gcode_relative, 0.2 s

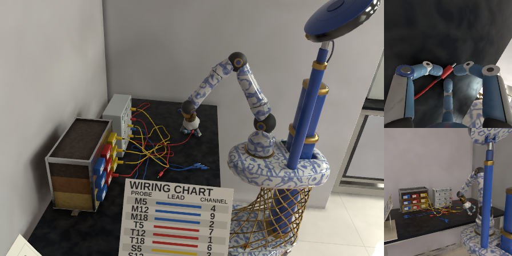R 387 -200 10, -22 -47 -85, -97 0 25, 25, tips 0 -20 133, 18 10 133, -17 10 133. Base. Camera 710 1411 990, -17 -85 -50, -99 15 7

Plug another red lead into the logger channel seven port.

G91 G1 X0.4 Y-1.4 Z-8.3 A-0.4 B-0.2 C0.1 S15.7
M100 (thumb) 0.0 5.7 -0.3
M100 (index) -4.5 -3.4 -0.2
M100 (middle) 4.1 -3.2 -0.2
